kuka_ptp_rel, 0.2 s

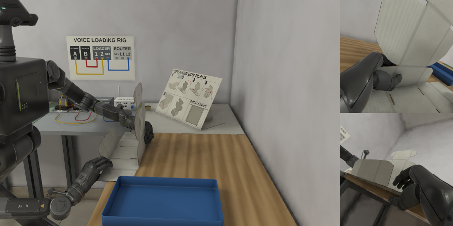R joints -1 23 -23 93 -30 50 53, 381 -36 2, 46 85 -26, 12 22 97, 28, tips 15 26 124, 21 68 125, 4 68 125, -13 69 121, -27 71 109. L joints 16 51 -32 101 130 -16 -23, 489 167 49, 18 -89 -41, -94 -4 -33, 0, tips 20 -47 121, 22 -59 125, 5 -55 125, -13 -52 122, -27 -54 109. Torso joints 271. Base. Camera 769 -998 555, -13 94 -31, 99 14 0

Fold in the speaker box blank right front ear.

R: PTP_REL {A1 -4.35, A2 1.60, A3 0.72, A4 4.61, A5 0.06, A6 -2.56, A7 -0.34}
R: GRIP(52.1)
R: SET_thumb({thumb_x -0.1, thumb_y -7.6, thumb_z -0.8})
R: SET_index({index_x 0.0, index_y 7.8, index_z 0.0})
R: SET_middle({middle_x 0.0, middle_y 7.7, middle_z 0.0})
R: SET_ring({ring_x 0.0, ring_y 5.6, ring_z 0.0})
R: SET_little({little_x 0.0, little_y 7.8, little_z 0.1})
